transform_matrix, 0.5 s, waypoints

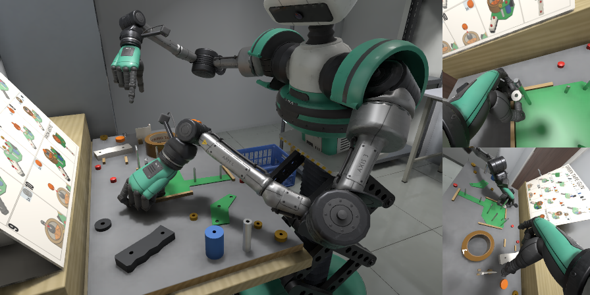R 516 -243 211, 0 0 -100, 37 93 0, 72, tips 15 -12 123, 16 106 124, 6 44 75, -10 40 66, -21 39 60. L 556 39 18, 9 -28 -96, -97 -25 -1, 17, tips 17 -24 106, 17 -69 108, 6 -43 74, -10 -40 66, -21 -39 60. Base. Camera 587 643 440, -33 -84 -43, -93 36 -1
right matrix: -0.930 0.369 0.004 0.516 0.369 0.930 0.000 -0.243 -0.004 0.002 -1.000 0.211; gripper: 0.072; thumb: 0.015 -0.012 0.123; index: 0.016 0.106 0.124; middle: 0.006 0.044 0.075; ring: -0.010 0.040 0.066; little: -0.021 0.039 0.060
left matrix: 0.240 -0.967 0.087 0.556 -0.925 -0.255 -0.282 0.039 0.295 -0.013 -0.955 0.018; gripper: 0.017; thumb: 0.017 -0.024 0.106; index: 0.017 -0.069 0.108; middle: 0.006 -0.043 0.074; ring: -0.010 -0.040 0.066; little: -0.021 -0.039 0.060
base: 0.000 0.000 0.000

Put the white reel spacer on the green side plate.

right matrix: -0.930 0.368 0.005 0.516 0.368 0.930 0.000 -0.243 -0.004 0.002 -1.000 0.211; ring: -0.010 0.041 0.067
left matrix: 0.241 -0.967 0.088 0.556 -0.925 -0.256 -0.282 0.040 0.295 -0.014 -0.955 0.014; gripper: 0.014; thumb: 0.016 -0.023 0.106; index: 0.018 -0.061 0.106; middle: 0.006 -0.043 0.073; ring: -0.010 -0.040 0.065; little: -0.022 -0.039 0.059
